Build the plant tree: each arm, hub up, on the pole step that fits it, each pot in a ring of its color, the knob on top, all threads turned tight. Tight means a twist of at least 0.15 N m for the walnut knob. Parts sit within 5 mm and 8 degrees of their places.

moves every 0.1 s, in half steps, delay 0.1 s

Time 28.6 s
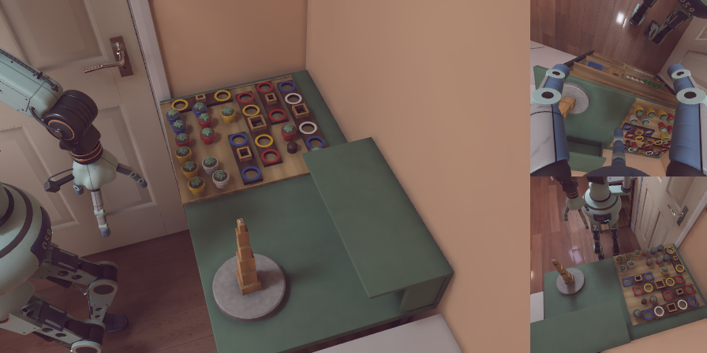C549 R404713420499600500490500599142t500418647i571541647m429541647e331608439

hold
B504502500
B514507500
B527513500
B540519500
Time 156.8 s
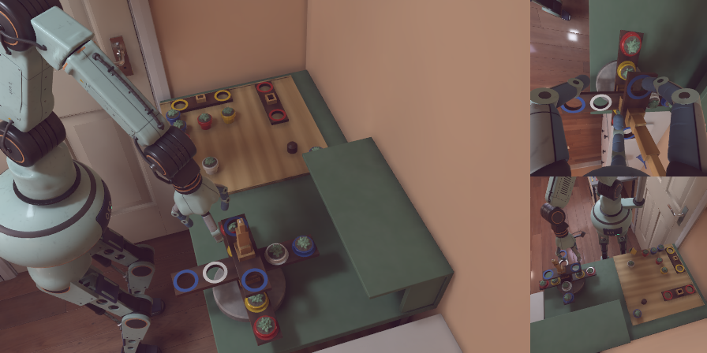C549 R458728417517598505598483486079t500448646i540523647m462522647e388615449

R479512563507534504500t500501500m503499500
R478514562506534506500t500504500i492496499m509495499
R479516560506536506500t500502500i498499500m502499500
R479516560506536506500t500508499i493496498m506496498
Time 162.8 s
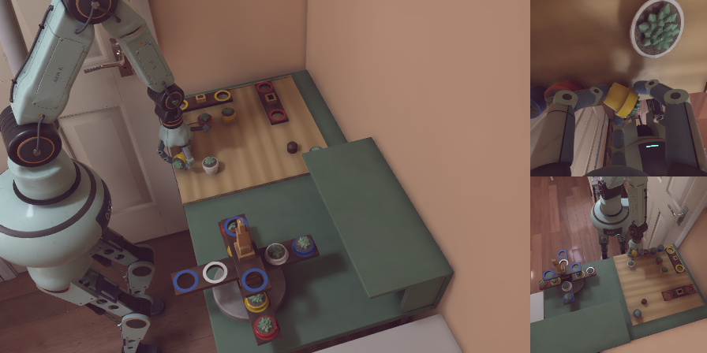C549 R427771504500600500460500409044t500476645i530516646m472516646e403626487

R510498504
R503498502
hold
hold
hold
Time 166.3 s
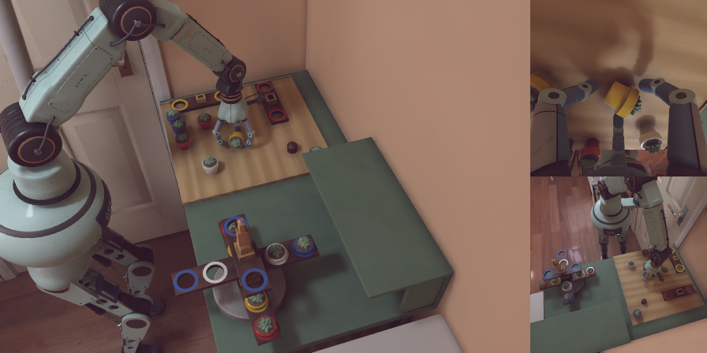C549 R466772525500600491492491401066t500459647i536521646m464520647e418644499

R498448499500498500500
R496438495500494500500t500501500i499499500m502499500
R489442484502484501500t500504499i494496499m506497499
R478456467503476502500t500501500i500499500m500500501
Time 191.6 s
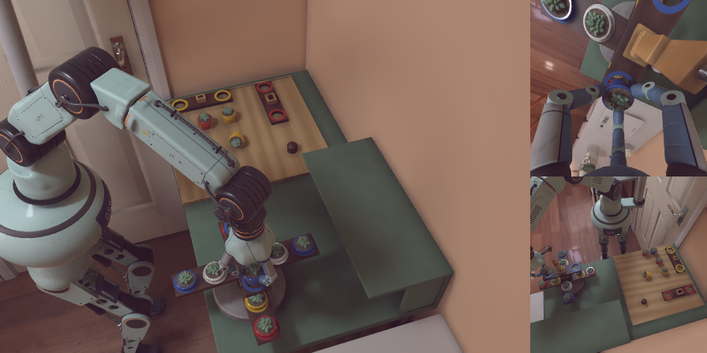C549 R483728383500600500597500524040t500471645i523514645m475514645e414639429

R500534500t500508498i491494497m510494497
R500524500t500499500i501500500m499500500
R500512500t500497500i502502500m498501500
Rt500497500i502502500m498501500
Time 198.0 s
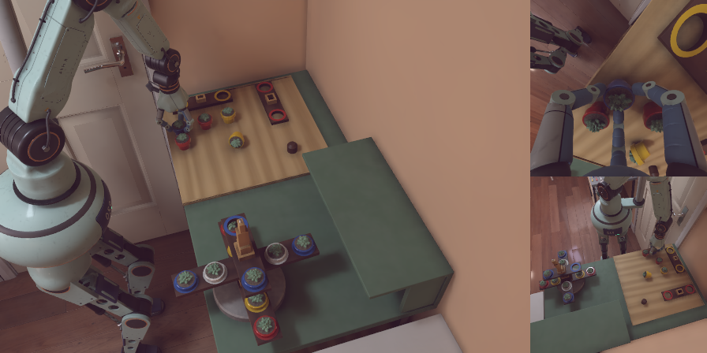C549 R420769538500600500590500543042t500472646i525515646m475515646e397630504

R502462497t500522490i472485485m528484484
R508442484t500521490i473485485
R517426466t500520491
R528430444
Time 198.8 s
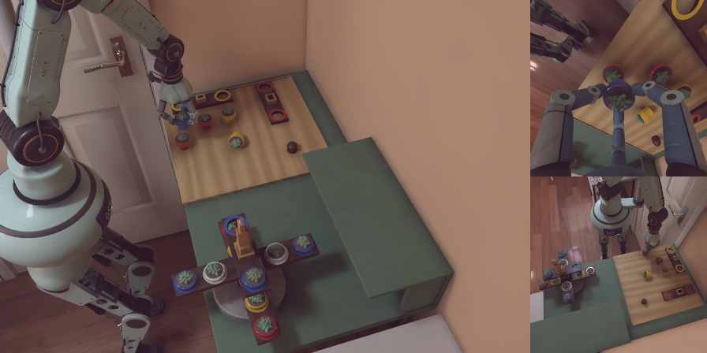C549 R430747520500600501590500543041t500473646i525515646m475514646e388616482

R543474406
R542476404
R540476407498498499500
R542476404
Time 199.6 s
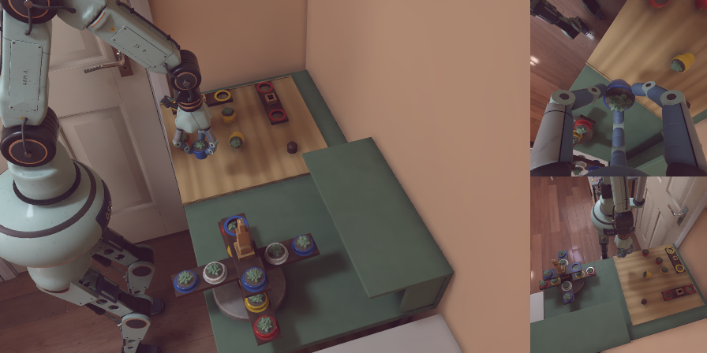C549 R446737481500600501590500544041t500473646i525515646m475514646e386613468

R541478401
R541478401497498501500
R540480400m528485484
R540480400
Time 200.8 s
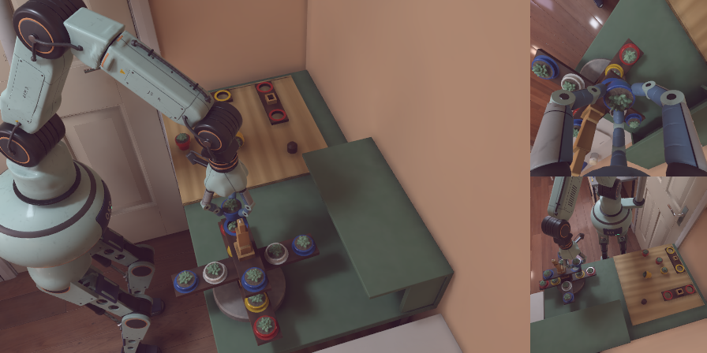C549 R471723420500600501589500546041t500473646i525515646m476515646e400621449

hold
hold
R499500502498500499500
hold
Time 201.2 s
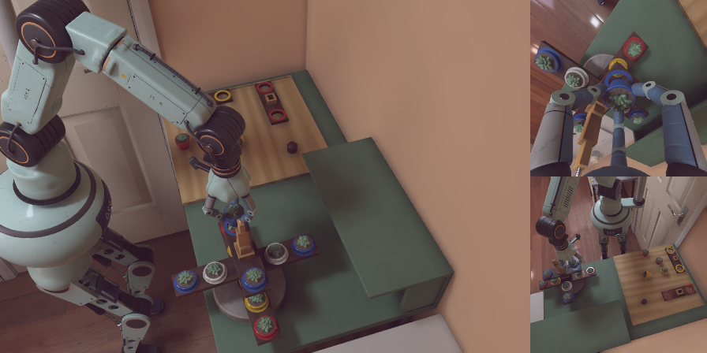C549 R471723418500600500589500546041t500473646i525515646m476515646e400621448

hold
R500512500
R500524500
R500536500
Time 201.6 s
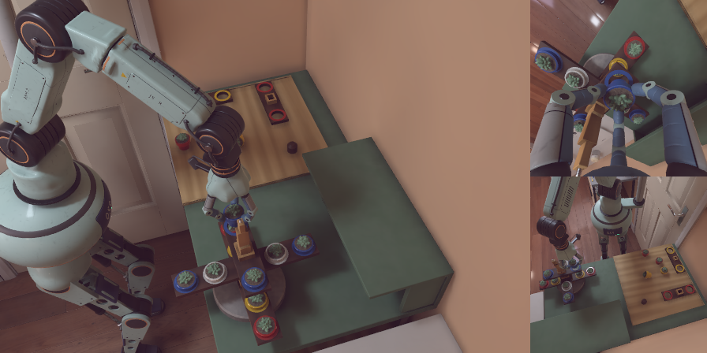C549 R471724418500600500589500546041t500473646i525515646m476515646e400621449

R500540500t500515494i478489490m522488490
R500536500t500505498i492496497m508496497
R500524500t500499500i501500500m499500500
R500512500t500497500i503502500m498502500
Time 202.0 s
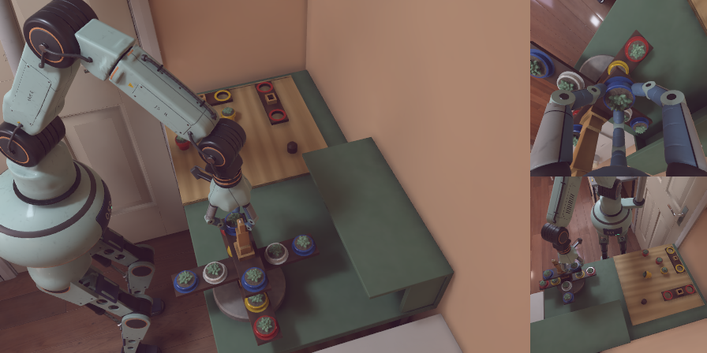C549 R471732418500600500589500546042t500472646i526515646m475515646e404624447

Rt500495500i504502500m496502500
Rt500494500i505503500m495503500
Ri503502500m496502500
R500496500
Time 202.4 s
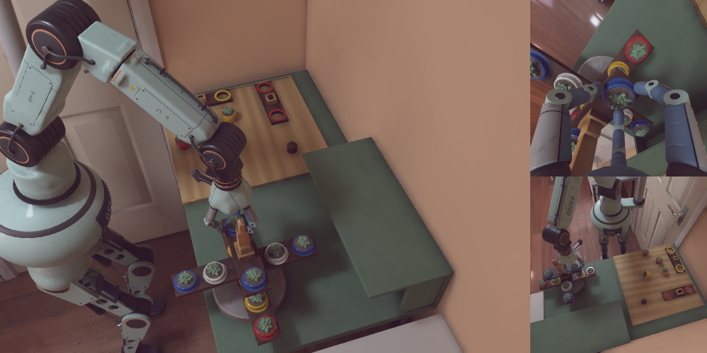C549 R471733418500600500589500546051t500467646i530517646m471517647e404624447

R500482500
R501466503t500504500i496498500m504497500
R502456515
R505456534i496498500
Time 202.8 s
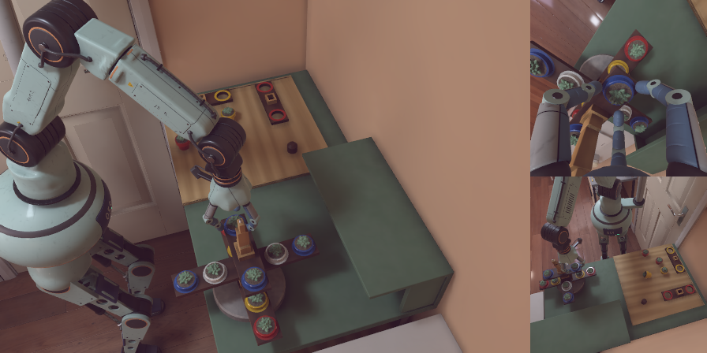C549 R472728419500600500589500546052t500467646i529517646m471517647e401622449

R507470564t500505499i492495498m508495498
R510488589t500499500i500499500m501500500
R511504602t500506499i493496498m508496498
R514516606502498501500t500499501i503501501m497502501
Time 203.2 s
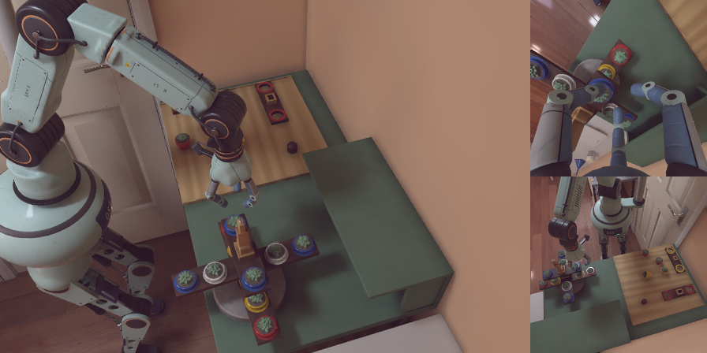C549 R473723434500600499589500546042t500470646i525514646m476514646e399620455

R515522604502486501500
R513526603502474501500t500497501
R513528603503468499500
R513530603501464498500
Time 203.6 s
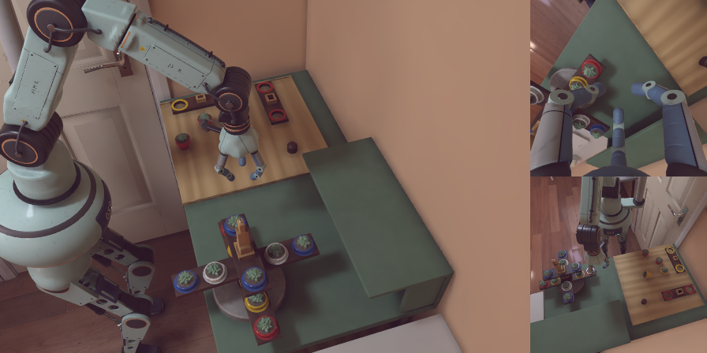C549 R476727454500600499584501555044t500470646i526515646m474515647e401621461

R513532603501462498500
R512532600502464501500
R513532603502464501500
R514532601501466498500
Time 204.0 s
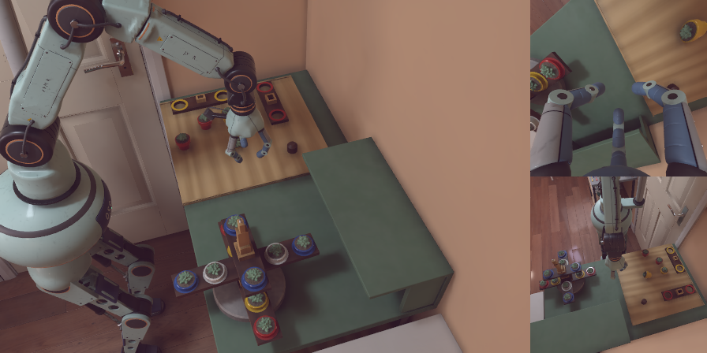C549 R479735479499600499563501577046t500469647i527515646m473516647e408626471

R514532601501464498500
R513532598503464499500
R515532600503466499500
R516534602501464498500
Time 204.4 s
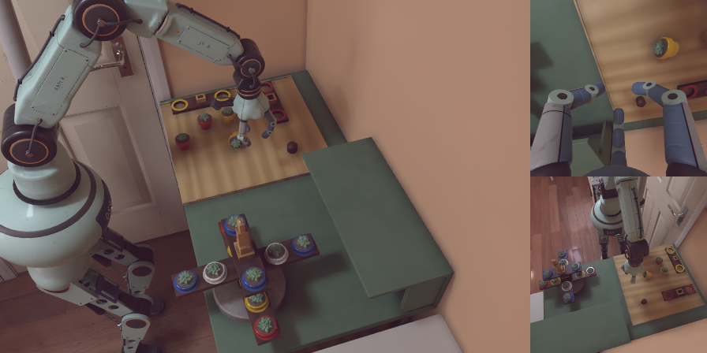C549 R481741498500600500543501590046t500469647i527515646m473516647e412630478

R514532601500464500500
R516530602500464500500
R517530603503464499500
R517530603503464499500
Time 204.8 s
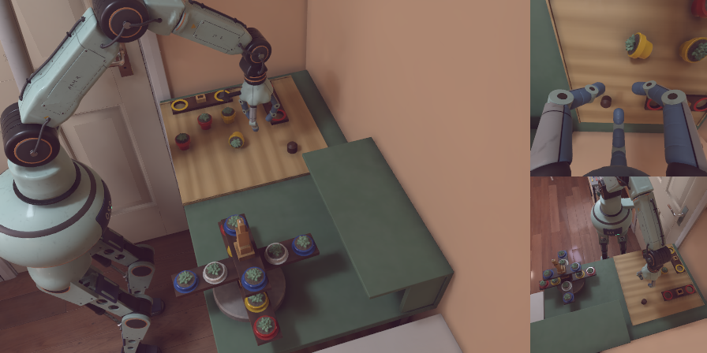C549 R485748521500600499518501598046t500469647i527515646m473516647e418640490

R517528603501464498500
R517526603501464498500
R517524603501464498500
R519522602503466499500
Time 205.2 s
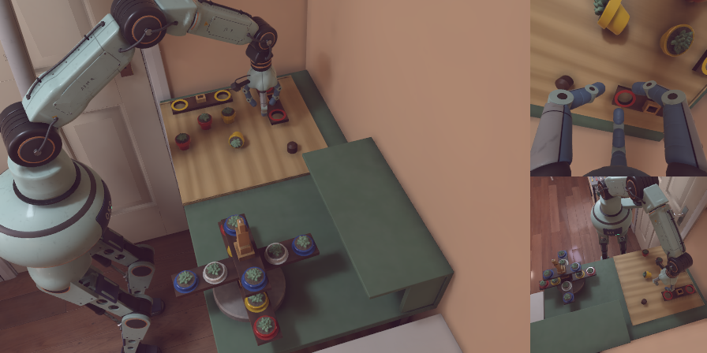C549 R489755546500600499487501599046t500469647i527515646m473516647e423657506

R521522601503476499500
R521520594501488498500
R515516573
R511510550
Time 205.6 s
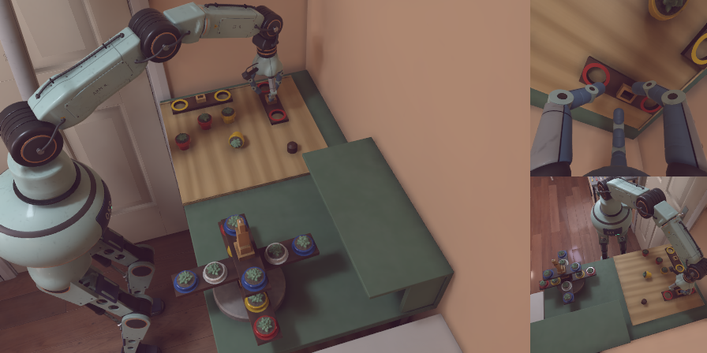C549 R492759565500600499472500596046t500469647i527515646m473516647e425673515

R507504523
hold
hold
hold
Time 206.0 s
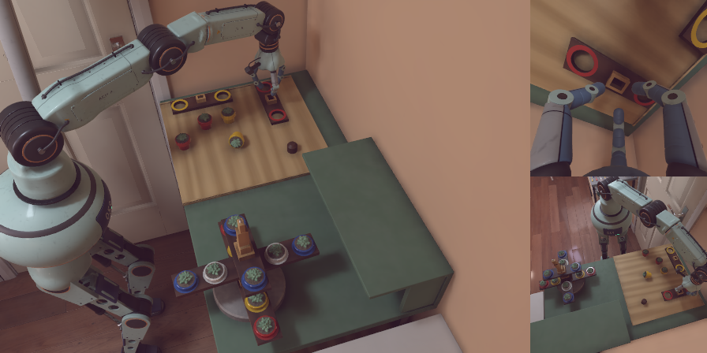C549 R494760571500600500472500596046t500469647i527515646m473516647e426684519

hold
R501514498
R499530497
R499540497
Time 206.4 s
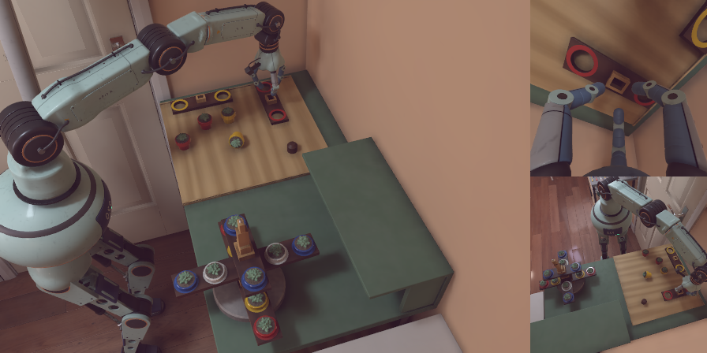C549 R494761571500600500472500596046t500469647i527515646m473516647e426684519

R499542497t500505500i496498500m504497500
R500536500
R500524500t500505500i496498500m505497500
R500512500t500505500i496498500m505498500
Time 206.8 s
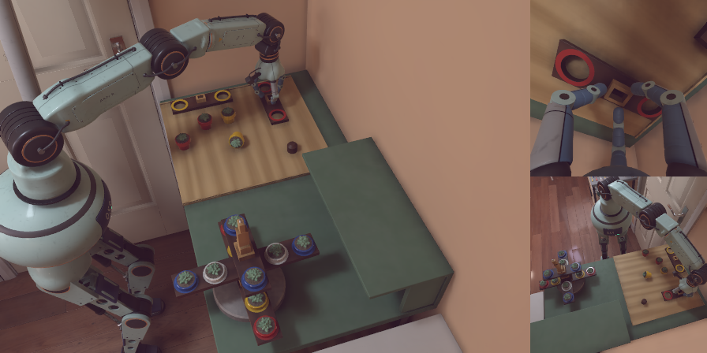C549 R493770571500600500472500596039t500473647i524514646m476514647e426688519

Rt500500499i496498500m505498500
Rt500501499i499500499m502499499
Rt500507498i492496497m508495496
Rt500513495i485492493m515492492
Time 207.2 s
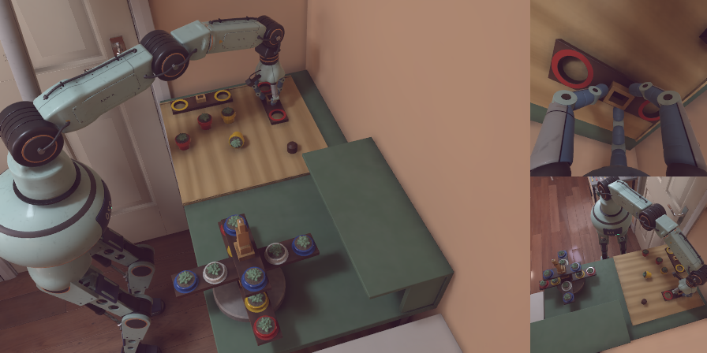C549 R493771571500600500472500596035t500475646i523513646m478512647e426689519

Rt500515494i481489490m519490490
Ri481491491m519491491
Rt500509496i481493491m519493491
R500498500t500507497m520494491
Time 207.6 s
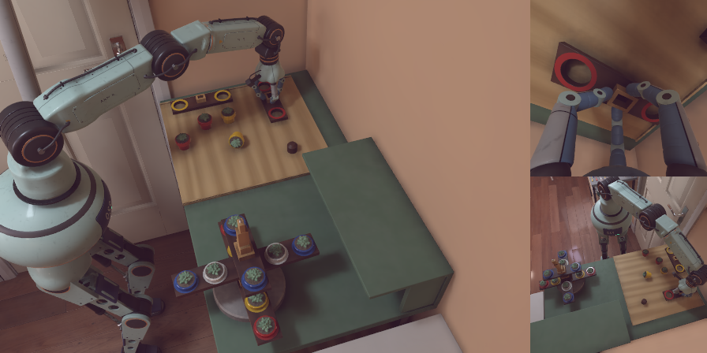C549 R493771571500600500472500596025t500482644i521509645m480508645e426689519

R500484500i480495491m520495491
R500466496
R496452476m520496491
R495444452t500506498i479496491
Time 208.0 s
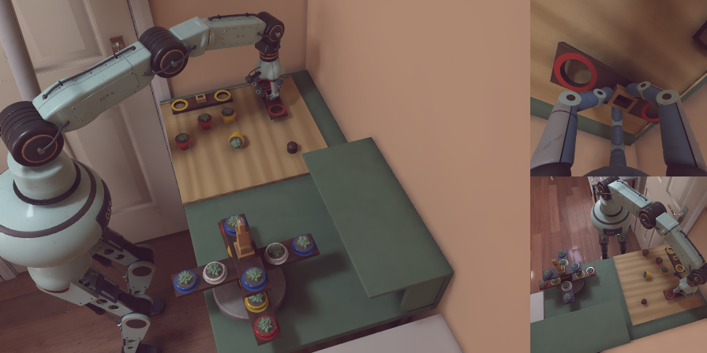C549 R493767570500600500472500596025t500483644i521509645m480508645e426686519

R491442428m521496491
R489444413500504500500
R488450407499514502500i479496491m521496491
R489452405499524502500t500505498m521496491
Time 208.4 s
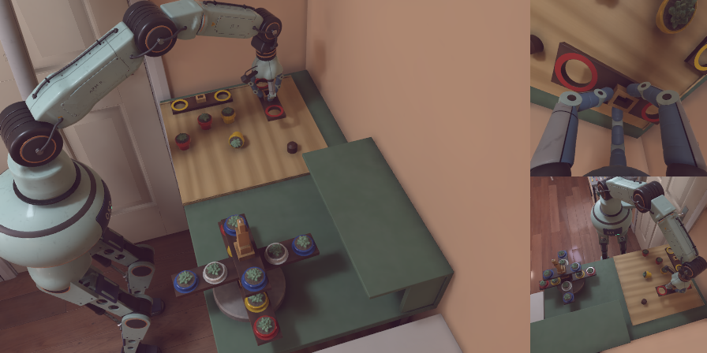C549 R491755554501600500475500597025t500483644i521510645m480509645e424663509

R490454404500530500500t500504498i479496491
R489456401500534500500m521497491
R488458403499534502500i479496491
R490458404499534502500i479497491m522497490
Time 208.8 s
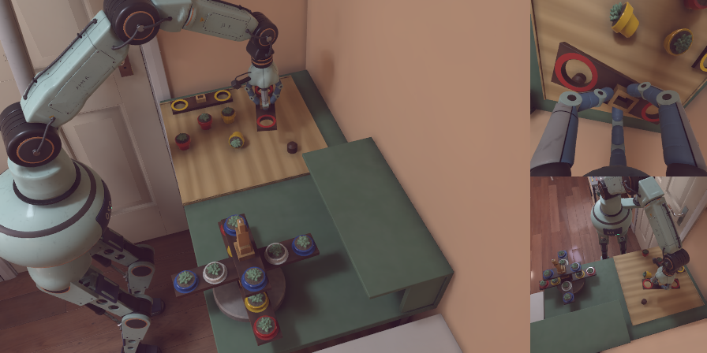C549 R489745532501600501497499600025t500483644i521510645m480510646e420646497

R489460401499534502500t500503499
R488460400500534500500
R488460400500534500500
R489460401499534502500t500502499m522497491
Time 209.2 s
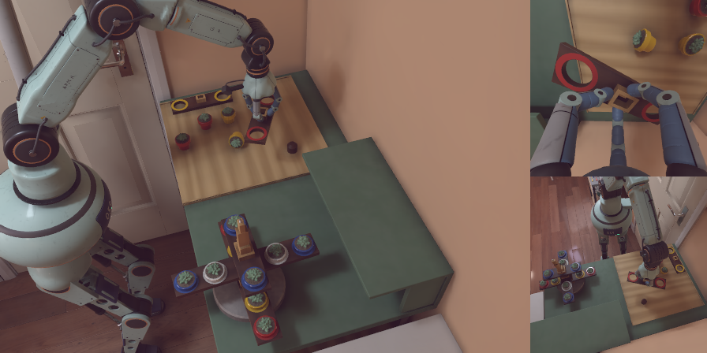C549 R487736511502600501523498597026t500483644i521510645m480510646e415634485

R489462401499532502500
R490462399500532500500i478497491
R489462401500534500500m522498490
R489462401500534500500i478498490
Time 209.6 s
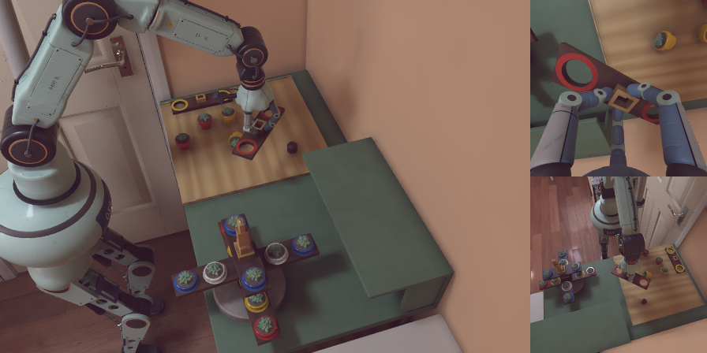C549 R484727486502600502550498587026t500483644i521511646m480510646e407625472

R489462401499534502500t500501499
R488462400499534502500
R489462401498532499500
R488462400500534500500
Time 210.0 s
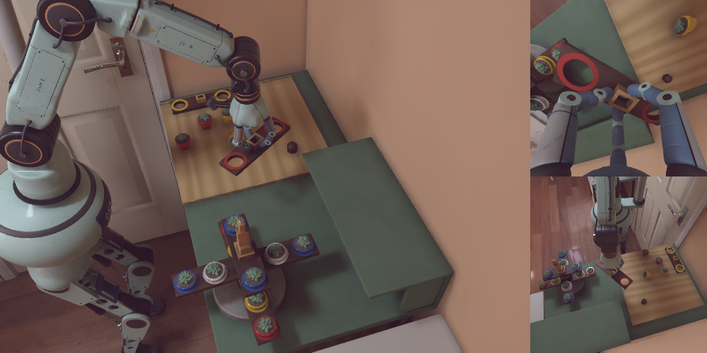C549 R482720467502600501568498574026t500483644i521511645m480510646e402621466

R489462401500534500500m523498490
R491462402500532500500
R490462399500534500500
R488462403500534500500
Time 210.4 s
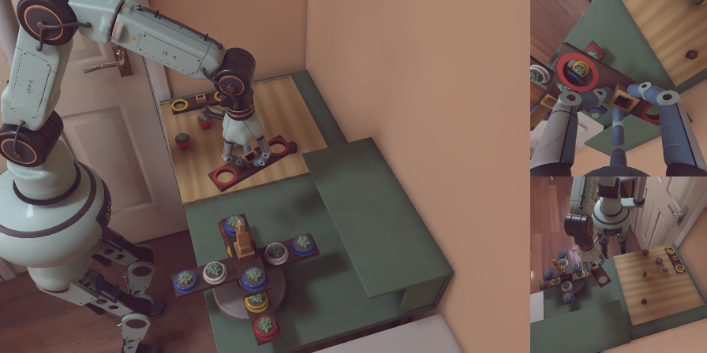C549 R480711445503600502584497554026t500483644i521511646m480510646e398619459

R489460401500532500500t500500501
R489460401500532500500
R489462401499522502500
R491460402499510502500t500508496i482491492m518491491
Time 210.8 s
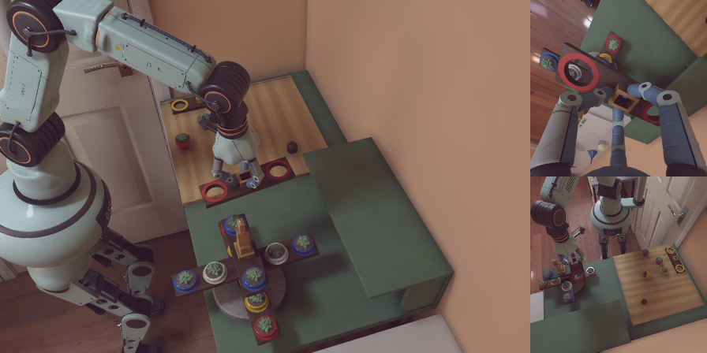C549 R477702424504600502595496532026t500483645i521511646m480511646e396618453

R491464406
R491466414498502499500t500507496
R494476435
R496484455i482493491
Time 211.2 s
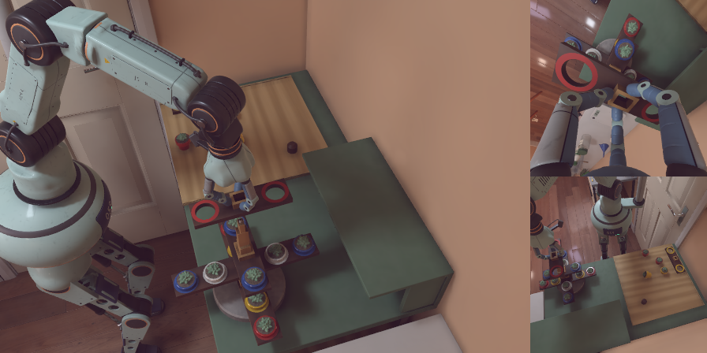C549 R475695404504600502596496529025t500484644i521509646m480509646e398620445

R498494477m519494491
Rt500505497i481495491
hold
hold
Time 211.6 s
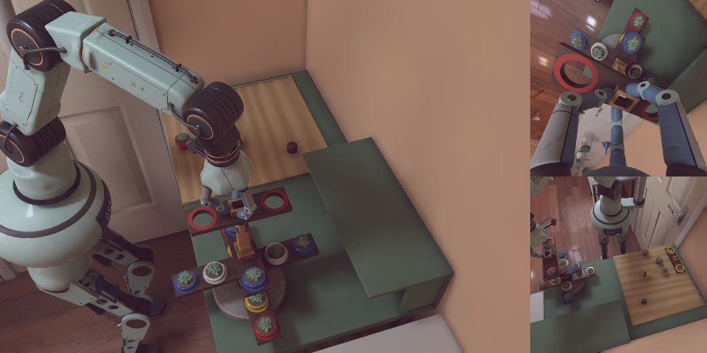C549 R475694400504600501596496529024t500484643i521508645m480508646e398621443

Rt500505498m520495491
Ri481496492
Rm520496491
hold
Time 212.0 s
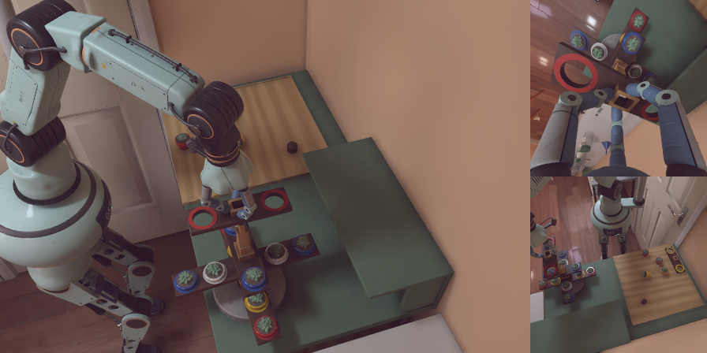C549 R475694400504600501595496529024t500484643i521509645m480508646e398621443

R500502500
R500516500500500496500t500504498i480496491
R498532499499498490500
R498534499m521496490
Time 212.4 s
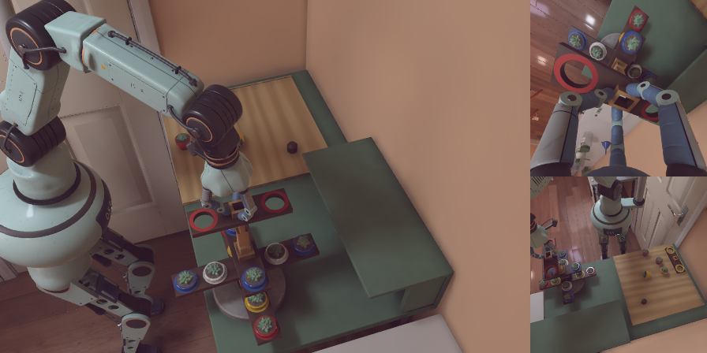C549 R475696400506600501595494530024t500485643i521509645m480508646e398621443

R499528502500500496500
R502524501
R500516500
R500508500t500503499i479496491
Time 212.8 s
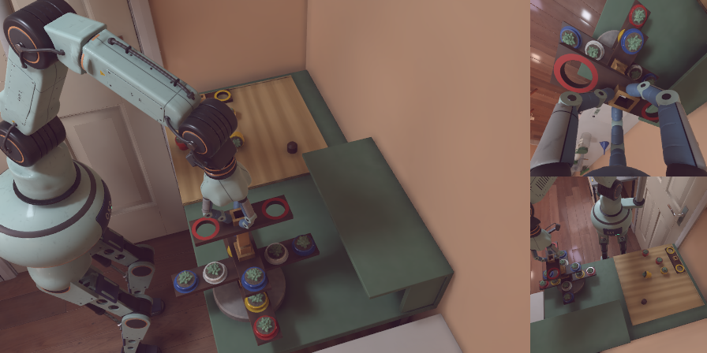C549 R475702400509600501595491530024t500485643i521509645m480508645e397621443

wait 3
Rm521497490
hold
Rt500503499i479497491
hold
